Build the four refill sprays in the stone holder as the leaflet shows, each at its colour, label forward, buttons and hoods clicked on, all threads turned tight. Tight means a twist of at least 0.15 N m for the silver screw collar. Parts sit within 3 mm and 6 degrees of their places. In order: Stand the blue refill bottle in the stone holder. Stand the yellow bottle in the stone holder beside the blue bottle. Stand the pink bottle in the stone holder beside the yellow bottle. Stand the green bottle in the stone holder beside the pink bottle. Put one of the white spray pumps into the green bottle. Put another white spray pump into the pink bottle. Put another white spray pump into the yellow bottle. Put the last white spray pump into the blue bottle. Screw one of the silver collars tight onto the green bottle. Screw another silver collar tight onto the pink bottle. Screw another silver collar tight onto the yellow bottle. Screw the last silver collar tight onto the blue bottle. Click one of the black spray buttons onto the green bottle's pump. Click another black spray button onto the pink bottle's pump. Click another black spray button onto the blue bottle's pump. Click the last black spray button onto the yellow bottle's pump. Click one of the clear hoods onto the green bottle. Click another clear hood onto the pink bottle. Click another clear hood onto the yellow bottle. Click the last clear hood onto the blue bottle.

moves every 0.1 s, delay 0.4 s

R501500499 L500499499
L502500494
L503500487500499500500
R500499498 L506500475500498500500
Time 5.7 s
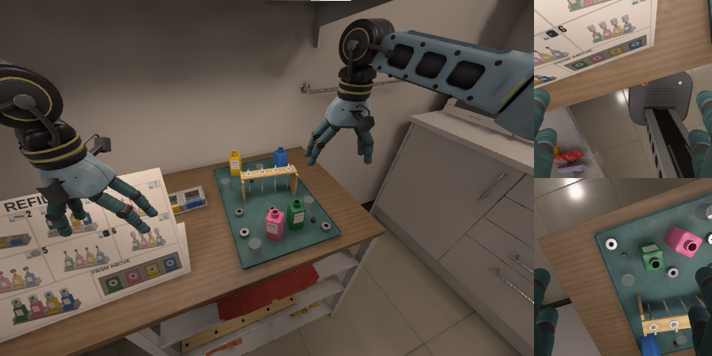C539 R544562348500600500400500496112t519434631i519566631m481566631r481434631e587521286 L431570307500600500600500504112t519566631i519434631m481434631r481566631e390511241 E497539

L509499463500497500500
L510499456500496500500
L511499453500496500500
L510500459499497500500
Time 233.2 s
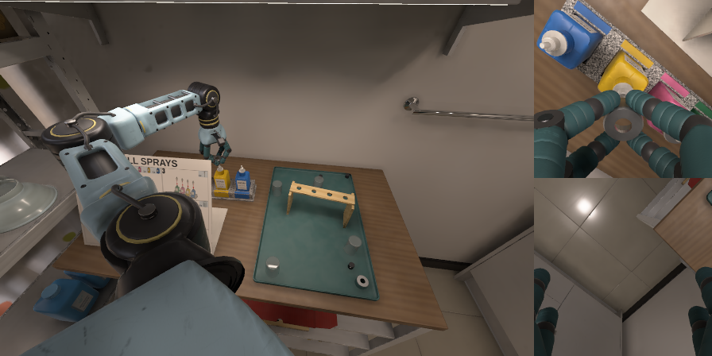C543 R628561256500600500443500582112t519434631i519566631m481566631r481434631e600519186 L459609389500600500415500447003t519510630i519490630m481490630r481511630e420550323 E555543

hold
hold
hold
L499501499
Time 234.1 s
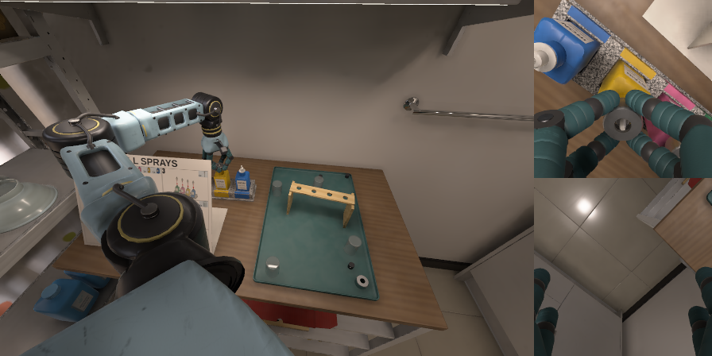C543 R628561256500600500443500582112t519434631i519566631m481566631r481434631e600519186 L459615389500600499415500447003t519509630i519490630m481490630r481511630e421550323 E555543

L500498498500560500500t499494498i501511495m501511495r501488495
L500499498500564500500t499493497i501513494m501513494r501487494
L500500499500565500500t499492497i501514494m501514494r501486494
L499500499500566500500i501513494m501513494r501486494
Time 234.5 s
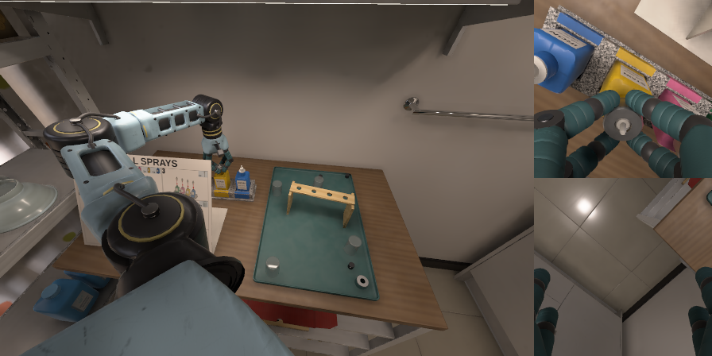C543 R628561256500600500443500582112t519434631i519566631m481566631r481434631e600519186 L459616389500600500406500465003t519509630i519490630m481490630r481511630e421550323 E555543

L499500499500566500500i501513494m501513494r501486494
L500500499500566500500i501513494m501513494r501486493
L500499498500566500500
L500499498501566499500
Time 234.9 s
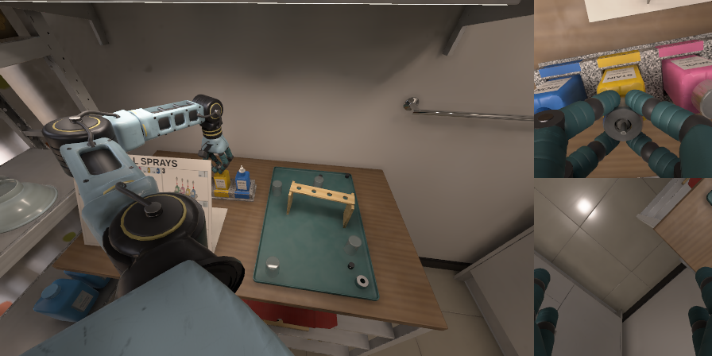C543 R628561256500600500443500582112t519434631i519566631m481566631r481434631e600519186 L459616389500600500407500537003t519509630i519490630m481490630r481510630e421549323 E555543

L500499498501565499500
L500500499501565500500
L500501499500565500500
L500501499500566500500
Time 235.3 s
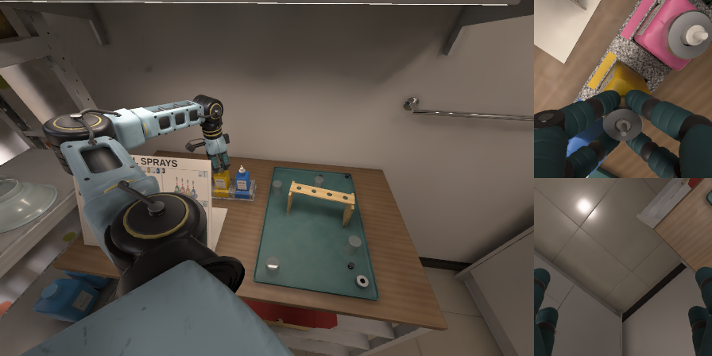C543 R628561256500600500443500582112t519434631i519566631m481566631r481434631e599519186 L459617389500600499470501595003t519509630i519490630m481490630r481510630e421548323 E555543

L500500499500566500500
L500500499501566500500i501513494m501513494r501486494
L500500499500566500500i501513494m501513494r501486494
L499500498500566500500i501513494m501513494r501486494
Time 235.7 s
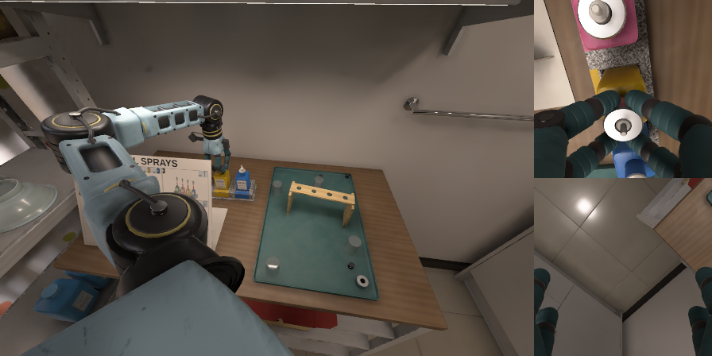C543 R628561256500600500443500582112t519434631i519566631m481566631r481434631e600519186 L459617389500600500537500593003t519509630i519490630m481490630r481510630e421548323 E555543

L499500499500566499500i501513494m501513494r501486493
L500500499500565499500i501513494m501513494r501486493
L500500499500565499500i501513494m501513494r501486493
L500500499500566500500i501513494m501513494r501486493
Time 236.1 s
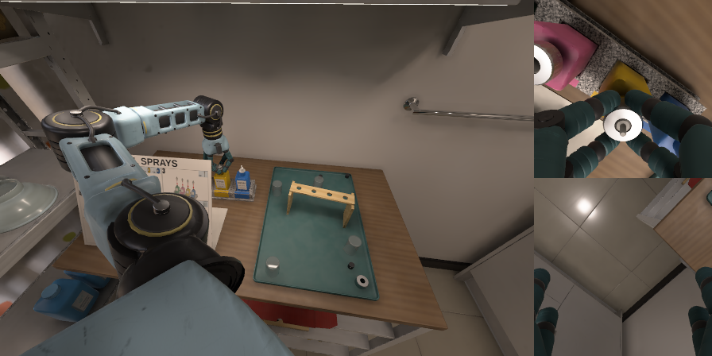C543 R628561256500600500443500582112t519434631i519566631m481566631r481434631e600519187 L459617389500600500592500539002t519509630i519490630m481490630r481510630e422547324 E555543

L500499499500566500500i501513494m501513494r501486493
L500500499500566500500i501513494m501513494r501486493
L500500498500565500500i501513494m501513494r501486493
L499500498500565499500i501513494m501513494r501486493
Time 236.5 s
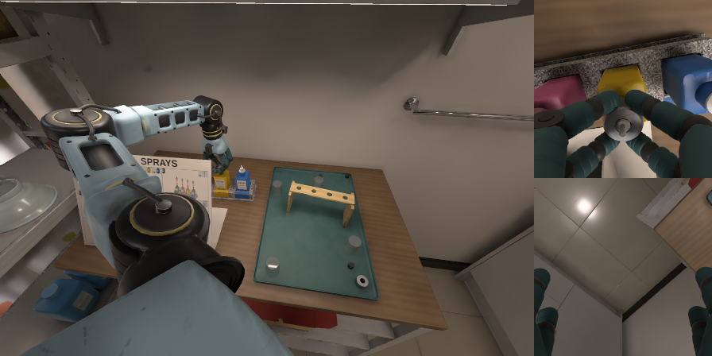C543 R628561256500600500443500582112t519434631i519566631m481566631r481434631e599519187 L459617389500600500593500462002t519509630i519490630m481490630r481510630e422546324 E555543

L499500499500566499500i501513494m501513494r501486493
L499499499500562500500i502513494m502513494r501486493
L500499499500544500500i502513494m502513494r502486493
L500499499500523500500i502513494m502513494r502486493
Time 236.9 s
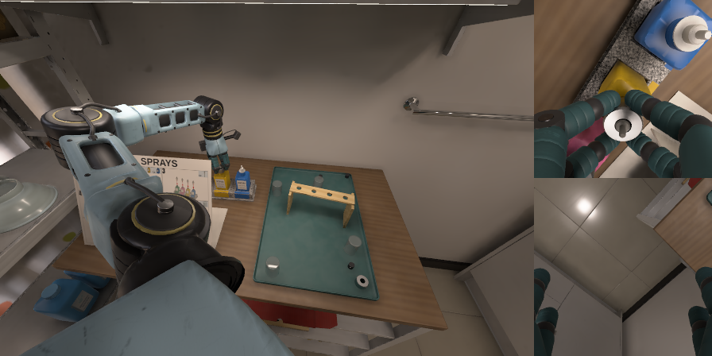C543 R628561256500600500443500582112t519434631i519566631m481566631r481434631e599519187 L459617389500600500539500408002t519509630i519490630m481490630r481510630e422546324 E555543

Li502513494m502513494r502486493
Lt499496499i502508497m502508497r502491496
Li502508497m502508497r502491496
Li502508496m502508497r502491496
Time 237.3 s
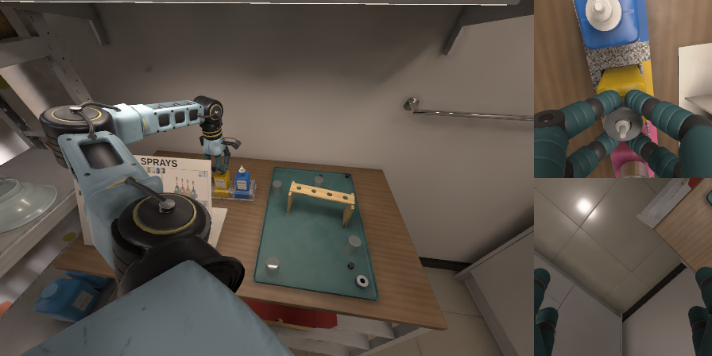C543 R628561256500600500443500582112t519434631i519566631m481566631r481434631e599519186 L459617389500600500469500405002t519509630i519490630m481490630r481510630e422545324 E555543

Lt499497499i501505498m501504498r501495498
Lt500500499i500501500m500501500r500499500
Lt500502500i500498500m500498500r500502500
Lt500504500i500496500m500496500r500504500
Lt500507500i500493500m500493500r500507500
Lt499508500i500492500m500492500r500508500
Lt499508500m500493500r500508500
Lt499503501i500497501m500497501r500502501
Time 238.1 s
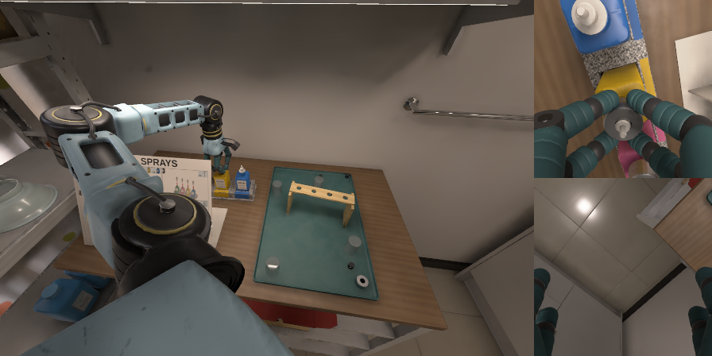C543 R628561256500600500443500582112t519434631i519566631m481566631r481434631e599519186 L459617389500600500462500407006t519511630i519489631m481489631r481512630e422545324 E555543

L500499498500488500500i500500501
L500499498500467500500
L499499498500449500500t500499500i500501500m500501500
L499499499500439500500r500499500
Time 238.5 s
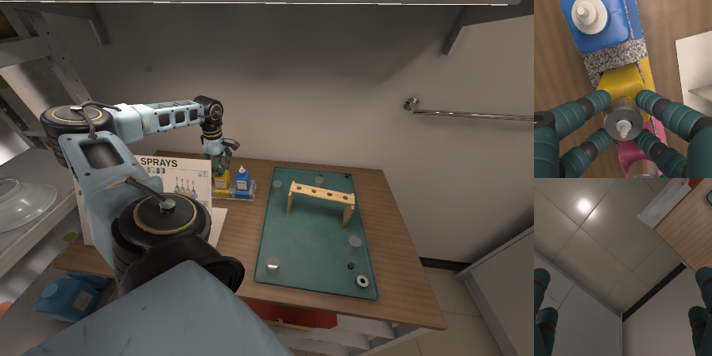C543 R628561256500600500443500582112t519434631i519566631m481566631r481434631e600519186 L459617389500600500462500407021t519518630i519482631m481482631r481519630e422545324 E555543

L500499499500436500500
L500499499500434500500e500501500
L500499498500434501500
L500499498500434501500
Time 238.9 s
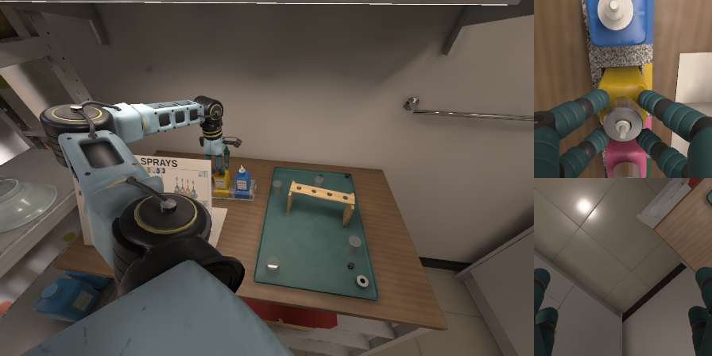C543 R628561256500600500443500582112t519434631i519566631m481566631r481434631e600519186 L459617389500600499493499400022t518519631i519481631m481481631r481519631e422545324 E555543

L500499499501434501500
L500499499501434500500
L499499498500435500500e500500500
L499498498500435500500
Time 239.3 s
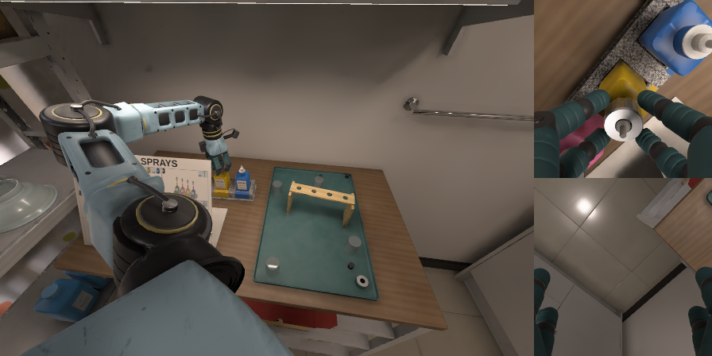C543 R628561256500600500443500582112t519434631i519566631m481566631r481434631e599519186 L459617389500600499565499424021t518519631i519482631m481481631r481519631e422545324 E555543

L499498499500434500500
L500499499500434500500
L500499499500434500500e500502500
L500499498500434500500
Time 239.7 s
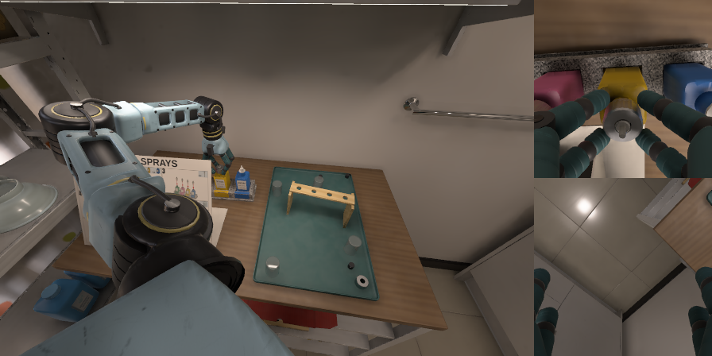C543 R628561256500600500443500582112t519434631i519566631m481566631r481434631e599519186 L459617389500600500600500492021t518519631i519482631m481481631r481519631e422544324 E555543

L500499498500434501500
L500499499500434501500
L500499499500435500500
L500499499500435500500
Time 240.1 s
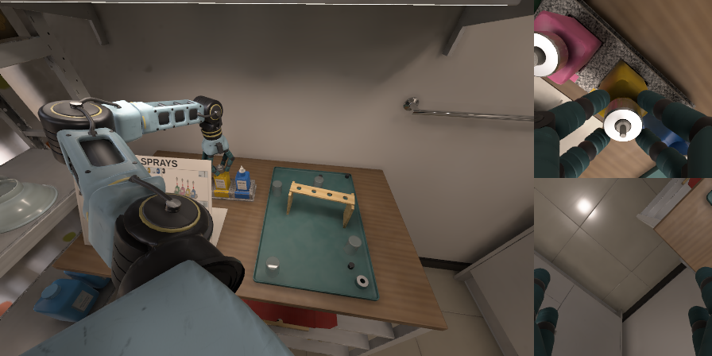C543 R628561256500600500443500582112t519434631i519566631m481566631r481434631e600519186 L459617389500600500576500565021t518519631i519482631m481481631r481519631e422543324 E555543

L500498499500434500500e501500501
L500499499500434500500
L500499498500434500500
L499499498500434500500
